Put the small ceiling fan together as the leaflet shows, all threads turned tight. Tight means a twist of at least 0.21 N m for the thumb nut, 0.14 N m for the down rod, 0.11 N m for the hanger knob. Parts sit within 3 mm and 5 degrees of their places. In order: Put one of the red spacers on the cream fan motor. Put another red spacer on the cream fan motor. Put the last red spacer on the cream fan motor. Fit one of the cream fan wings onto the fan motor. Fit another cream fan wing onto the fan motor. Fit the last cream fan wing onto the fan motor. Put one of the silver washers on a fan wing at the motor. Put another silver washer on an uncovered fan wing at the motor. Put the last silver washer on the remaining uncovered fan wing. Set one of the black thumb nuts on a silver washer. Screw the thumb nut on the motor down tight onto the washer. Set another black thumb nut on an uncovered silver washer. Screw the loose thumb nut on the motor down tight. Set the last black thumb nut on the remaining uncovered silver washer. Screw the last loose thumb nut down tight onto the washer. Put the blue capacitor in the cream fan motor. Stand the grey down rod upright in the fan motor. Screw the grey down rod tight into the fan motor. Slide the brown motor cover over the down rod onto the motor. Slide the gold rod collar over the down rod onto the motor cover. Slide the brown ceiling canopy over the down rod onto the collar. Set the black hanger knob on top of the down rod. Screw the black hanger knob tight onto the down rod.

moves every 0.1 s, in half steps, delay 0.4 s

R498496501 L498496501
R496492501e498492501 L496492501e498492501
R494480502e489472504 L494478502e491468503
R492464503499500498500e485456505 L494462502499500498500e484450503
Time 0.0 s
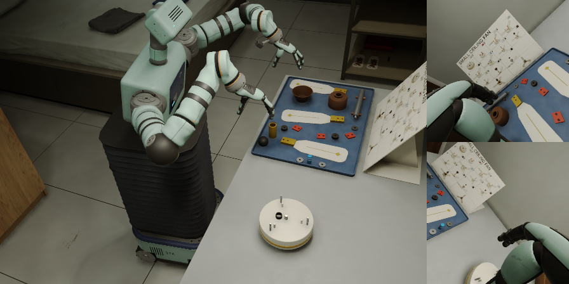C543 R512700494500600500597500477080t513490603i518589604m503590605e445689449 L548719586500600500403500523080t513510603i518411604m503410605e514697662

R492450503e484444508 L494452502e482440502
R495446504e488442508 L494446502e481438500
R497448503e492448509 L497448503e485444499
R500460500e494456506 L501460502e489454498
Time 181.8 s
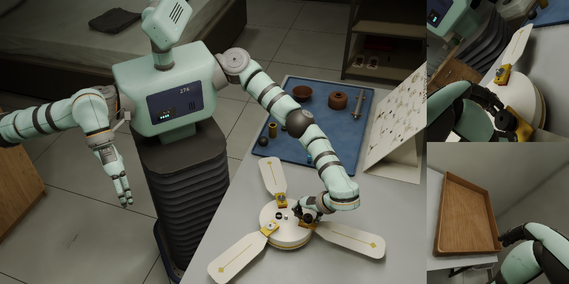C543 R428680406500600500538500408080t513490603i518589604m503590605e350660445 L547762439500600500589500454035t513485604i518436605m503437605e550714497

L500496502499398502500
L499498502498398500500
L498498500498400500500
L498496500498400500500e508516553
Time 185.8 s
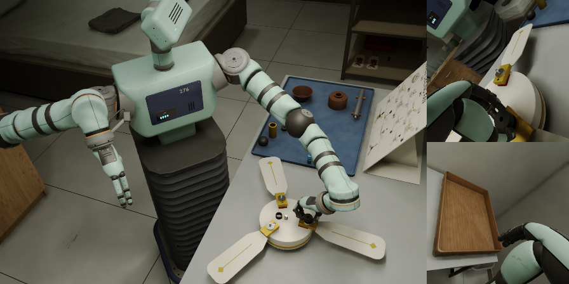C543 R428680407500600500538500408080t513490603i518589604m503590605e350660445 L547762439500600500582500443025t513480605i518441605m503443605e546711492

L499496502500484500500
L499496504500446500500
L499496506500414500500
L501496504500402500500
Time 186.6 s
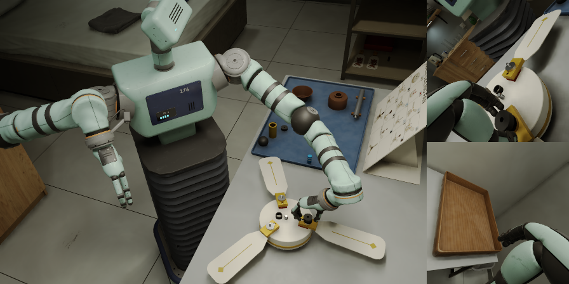C543 R428680407500600500538500408080t513490603i518589604m503590605e350660445 L547762439501600501599499485035t512484605i518437605m503437605e556717505

L499498502498400500500
L499498502498400500500e514510558
L499498502498400500500
L498496500498402500500e499512521
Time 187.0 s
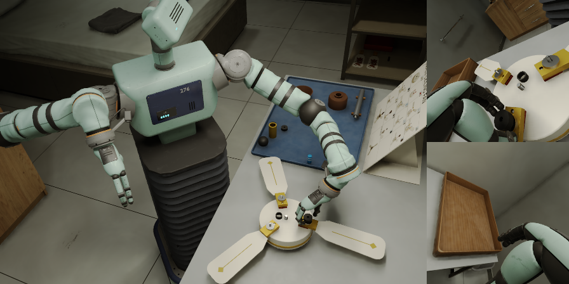C543 R428680407500600500538500408080t513490603i518589604m503590605e350660445 L547762439501600501582499558035t512484605i518437605m503437605e563723524

L498496500498404500500
L498498500498402500500
L499498502500400500500t500494500i500505500m500504500
L500496502500398500500m500505500
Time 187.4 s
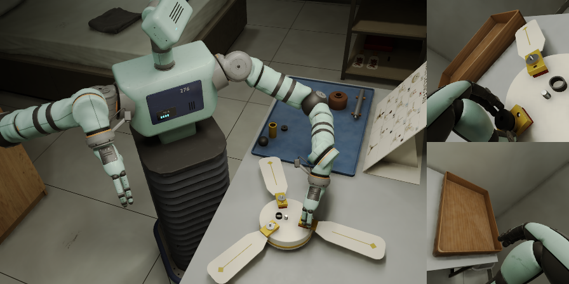C543 R428680407500600500538500408080t513490603i518589604m503590605e350660444 L547762439501600501519499598035t512484605i518437605m503437605e565725533

L500496500501400498500t500494500i500505500
L500496500501400498500t500495500i500505500m500505500e434546427
L499496502501416498500i500502500m500501500
L499498502501458498500t502488497i499507498m500503499
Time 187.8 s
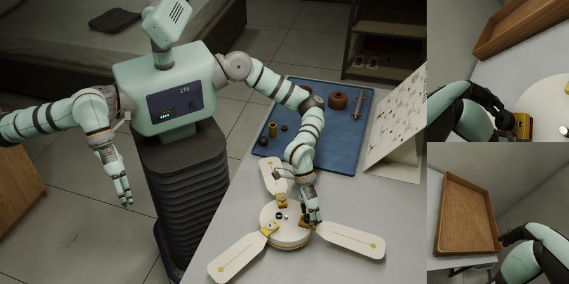C543 R428680407500600500538500408080t513490603i518589604m503590605e350660444 L547762439499600500447499585031t512482605i518439605m503439605e560731527

L498498500501506498500t503480493i499512496m501505498
L500500502502554500500t504479493i499512496
L503500503502588500500t504479493i500514496m500506498
L503500503500600500500t504481494m500505499
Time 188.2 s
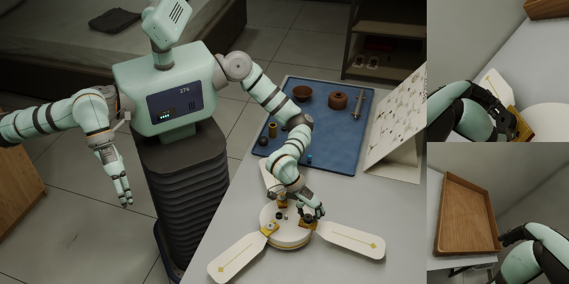C543 R428680407500600500538500408080t513490603i518589604m503590605e350660444 L547762439499600499407500536023t511478605i518443606m503443605e548738516

L500500502500602500500t503482494m500504499
L500500500502602500500t502483494i499512496m500503499
L500500500500602502500t502485495i499511497
L499500502500600502500t502486496m500502499
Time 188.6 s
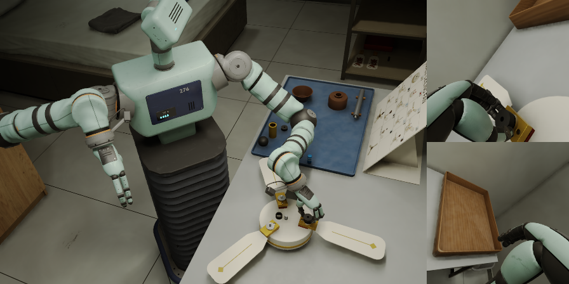C543 R428680407500600500538500408080t513490603i518589604m503590605e350660444 L547762439500600500431500572019t512476604i518444605m503445604e559731527

L500500502500598500500
L500500502500598502500e496494474
L499500502500600502500
L499500502500600500500
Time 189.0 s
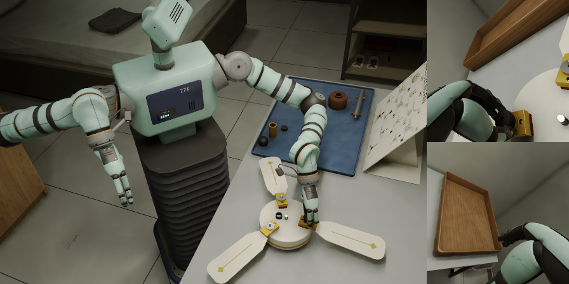C543 R428680407500600500538500408080t513490603i518589604m503590605e350660444 L547762439500600501500499600019t512476604i518443605m503445604e566724533

L499500502500602500500
L499500502500602502500
L499500502500602502500
L497500505500602500500
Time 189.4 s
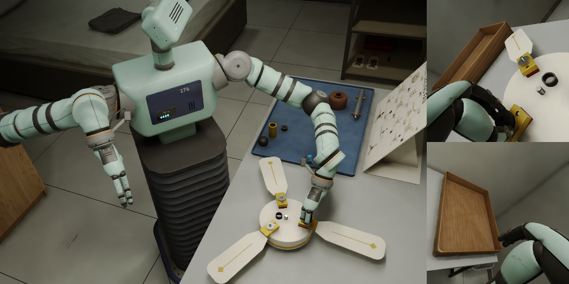C543 R428680407500600500538500408080t513490603i518589604m503590605e350660444 L547762439501600500567499574019t512476604i518443605m503445604e564722525

L497500505500602500500t501491498i500507498m500502500
L499500504500602500500t501498500i500501500m500501500
L499498504500586500500t501500500i500499500m500499500
L499498504500546500500t501501500i500498500m500498500
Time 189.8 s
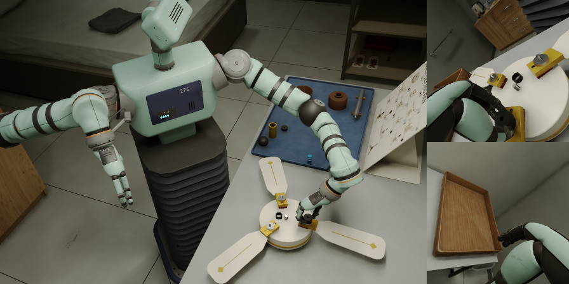C543 R428680407500600500538500408080t513490603i518589604m503590605e350660445 L547762439500600500600500507019t512476604i518443605m503445604e556717506

Lt500501500i500497500m500497500
Lt500502500i500497500m500497500
Lt500506500i500495500m500494500
Lt501506500
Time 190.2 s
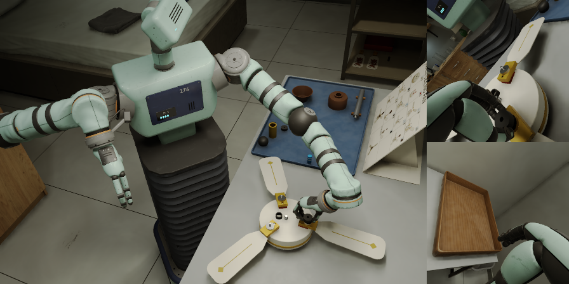C543 R428680407500600500538500408080t513490603i518589604m503590605e350660445 L547762439500600500584500445022t512478605i518442605m503444604e546711492

Li500498500m500496501
hold
L499496504500476498500
L499496504500434498500
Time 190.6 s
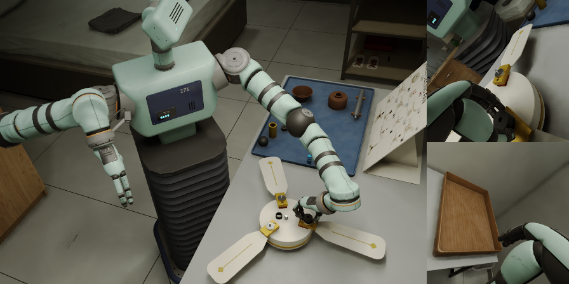C543 R428680407500600500538500408080t513490603i518589604m503590605e350660445 L547762439500600500582500443030t512482605i518438605m503440604e546711492

L501496504500408500500
L503496503499402502500
L501496504499400502500
L501496504498400500500
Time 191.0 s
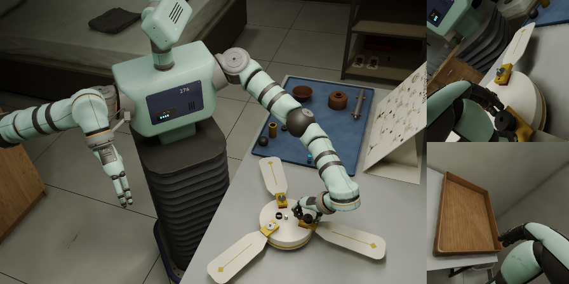C543 R428680406500600500538500408080t513490603i518589604m503590605e350660445 L547762439501600500590499456035t513485604i518437605m503437605e551713497

L500496502498400500500
L499496502498400500500
L499496502498400500500e517510566
L499498502498400500500
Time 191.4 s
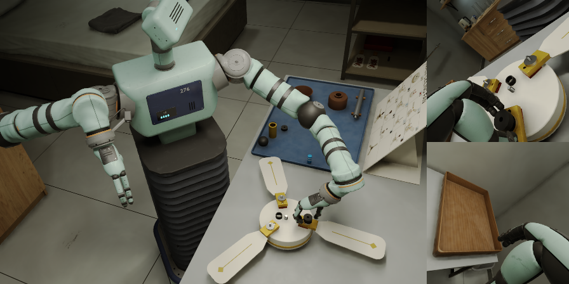C543 R428680407500600500538500408080t513490603i518589604m503590605e350660445 L547762439501600501596499528035t513485604i518437605m503437605e561720516

L499498502498404500500
L498498500498406500500e499510515
L498496500498406500500
L498496500498404500500t500498500m500501500
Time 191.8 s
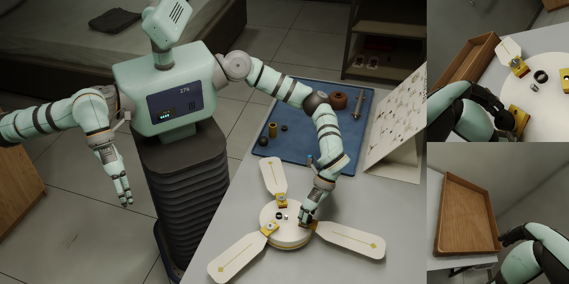C543 R428680407500600500538500408080t513490603i518589604m503590605e350659445 L547762439501600501550498587035t513485604i518437605m503437605e566721531

L500496500500402500500t500494500i500505500m500505500
L500498502500400500500
L500498502500400498500t500495500i500505500m500505500
L500496502501400498500t500496500i500505500m500505500
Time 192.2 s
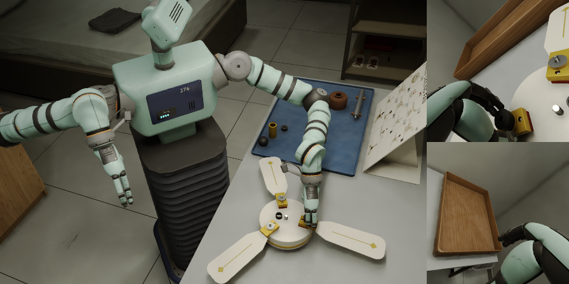C543 R428680407500600500538500408080t513490603i518589604m503590605e350660444 L547762439500600501481499598035t513485604i518437605m503437605e565724532

L498496500501428498500t500496499i500503499m501502499
Lt501487497i499508498m501503499
L500498502502522500500t503479493i499513496m501505498
L501498504502566500500t504477492i499514496m500506498
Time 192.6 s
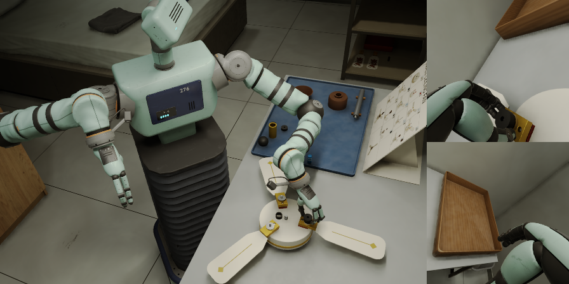C543 R428680407500600500538500408080t513490603i518589604m503590605e350660444 L547762439499600499419499558024t513479605i518442605m503442605e556731520

L501498504500592500500t504477492i499515495m500507498
L500500502500600500500t503478493
L500500502500600500500t503480493m500505498
L500500502500600500500t502482494i500513496
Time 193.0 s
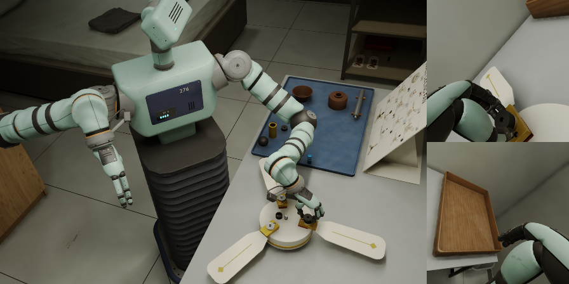C543 R428680407500600500538500408080t513490603i518589604m503590605e350660445 L547762439500600500415500552019t512477604i518444605m504445604e558730521

L500500502500598500500t501485495i500511497m500504499
L500500502500594502500t501487496i501510497m500503499e509482504
L499500502500596502500t500488496
L499500502500598500500t500489497m501503499
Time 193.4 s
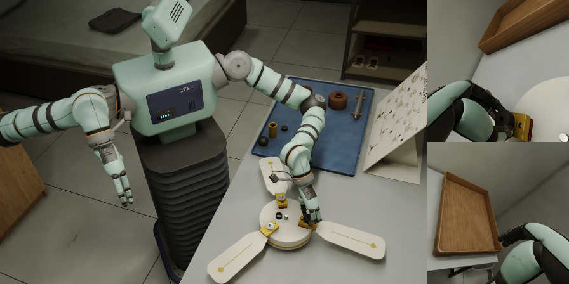C543 R428680407500600500538500408080t513490603i518589604m503590605e350660444 L547762439500600501472500596018t513476604i517443605m503446604e566723532

L499500502500600500500
L499498502500600502500t501487496i499511497
L499498502500600502500t501486496i499512497m500504499
L499500502500600502500t502485496
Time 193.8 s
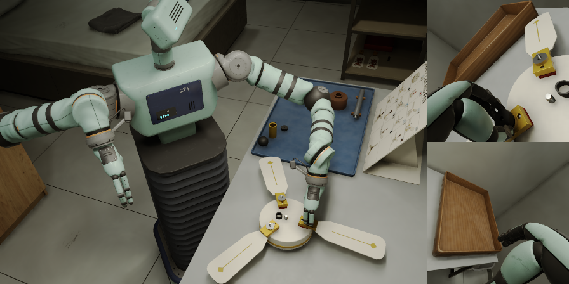C543 R428680407500600500538500408080t513490603i518589604m503590605e350660444 L547762439501600501542499591019t513476604i518443605m503445605e567719530

L499500504500600500500
L499498504500600500500t502486496
L499500504500598500500t501493498i500505498m500502499
L499500504500598498500t501500500i500499500m501500500
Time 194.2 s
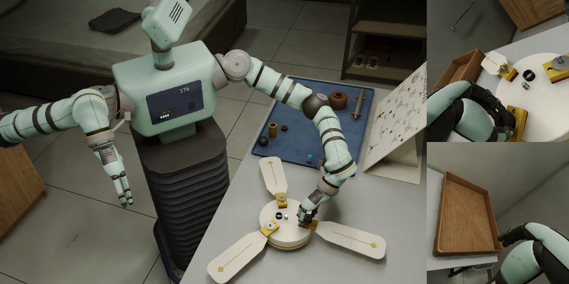C543 R428680407500600500538500408080t513490603i518589604m503590605e350659445 L547762439500600500593500537019t512476604i518443605m503445605e561718514

L499498504500574498500t500501500m500499500
L499498504501534498500t500501500i500498500m500498500
Lt500502500i500498500m500497500
L501498506500500500500t500503500i500496500m500496500
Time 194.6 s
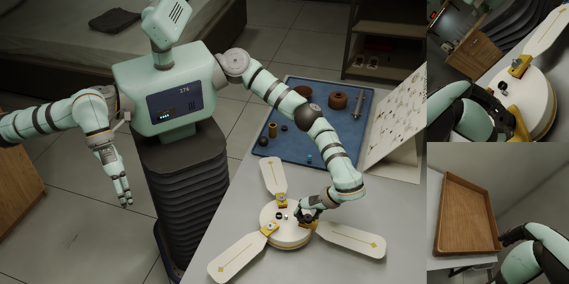C543 R428680407500600500538500408080t513490603i518589604m503590605e350659445 L547762439499600500593501464020t512477604i518444605m503445604e549711495

Lt500506500i500495500m500493500
L499496502t500505500i500497500
hold
L497496503500494500500
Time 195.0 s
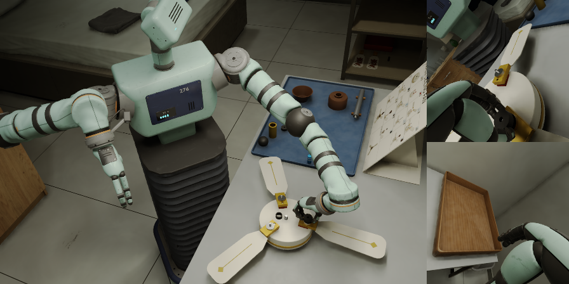C543 R428680407500600500538500408080t513490603i518589604m503590605e350659445 L547763439500600500582500443025t512479604i518441605m503443605e546710492

L499496504500458500500
L501496504500422500500
L501496504498406500500
L501496504498402500500
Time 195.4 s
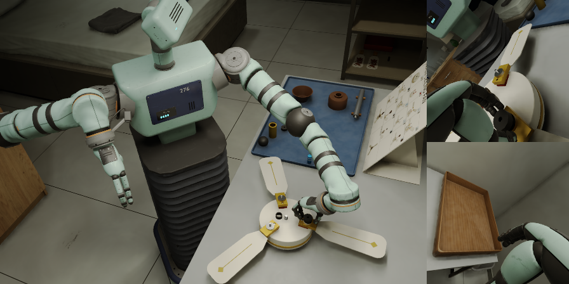C543 R428680407500600500538500408080t513490603i518589604m503590605e350659445 L547763439500600500582500443034t512484604i518437605m503437605e546710492

L501496504498400500500
L500496502498400500500
L500496500499402502500
L498496500499402502500
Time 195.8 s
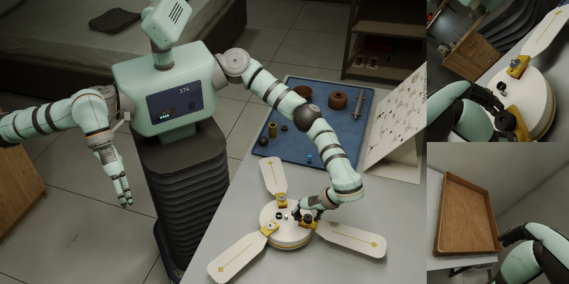C543 R428680407500600500538500408080t513490603i518589604m503590605e350659445 L547763439501600500600499497035t512484604i518437605m503436605e558716508

L499496502498402500500e520502561
L499496504498404500500
L499496502498408500500
L498496500498410500500e498508509
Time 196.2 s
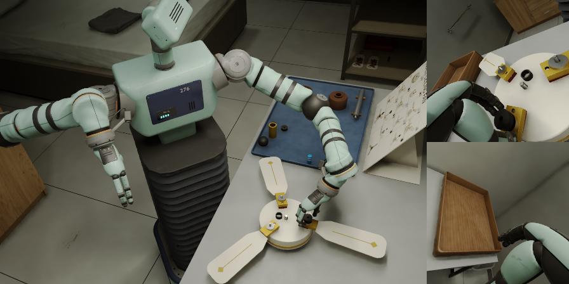C543 R428680407500600500538500408080t513490603i518589604m503590605e350660445 L547762439501600501575499566035t512484604i518437605m503436605e566719526

L498496500498408500500
L498496500500406500500t501497500i500502500m500502500
L498498500500404500500t501495500i500504500m500504500
L500498500500402498500i500504500
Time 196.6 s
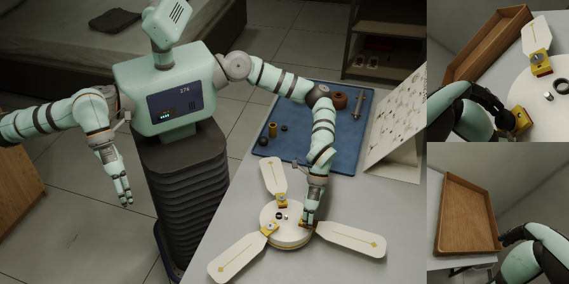C543 R428680407500600500538500408080t513490603i518589604m503590605e350660444 L547762439500600501513499599035t512484604i518437605m503436605e568719533

L500496502500402498500t500496500i500504500m500504500
L499496502500408498500t500496500i500504500m500504500
L498496500501446498500i500504500
L498498500502492500500t500501500i500501500m500501501
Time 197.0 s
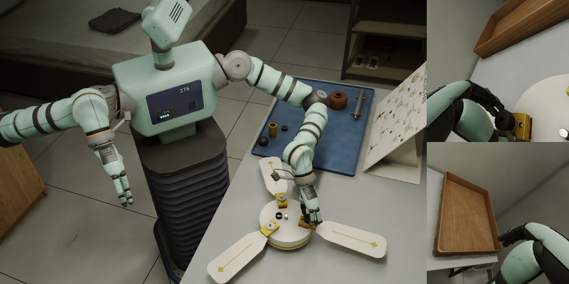C543 R428680407500600500538500408080t513490603i518589604m503590605e350660444 L547762439499600500445499583029t513481604i518440605m503439605e563724526

L500498502502546500500t501492498i500504499m500501500
L501500504502588500500t502483495i500510497m500503499
L501500504500606500500t502477492i499515495m500506497
L501498504500610500500
